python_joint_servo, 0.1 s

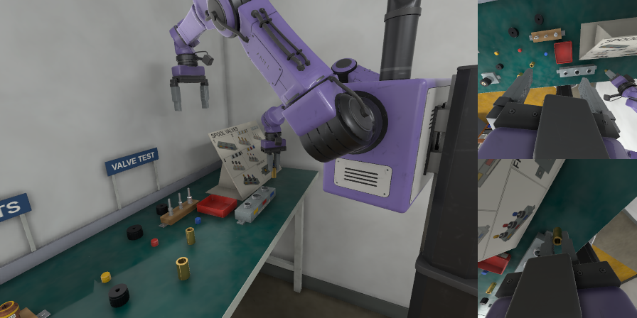R joints 121 23 48 101 -45 -70 107, 487 -101 100, 0 -1 -100, -46 -89 0, 19. L joints 148 14 26 67 9 -107 51, 567 220 382, 0 0 -100, 0 -100 0, 94. Torso joints 711. Base. Camera -122 651 419, 71 -65 -27, -68 -73 -5
right.servo_j([2.104, 0.407, 0.833, 1.765, -0.786, -1.219, 1.864])
right.gripper.move(0.019)
left.servo_j([2.588, 0.249, 0.447, 1.172, 0.162, -1.864, 0.888])
left.gripper.move(0.094)
torso.move(0.711)
base.move(0.000, 0.000, 0.000)

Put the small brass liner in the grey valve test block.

right.servo_j([2.089, 0.277, 0.934, 1.741, -0.750, -1.256, 1.812])
right.gripper.move(0.009)
left.servo_j([2.589, 0.249, 0.447, 1.171, 0.163, -1.865, 0.889])
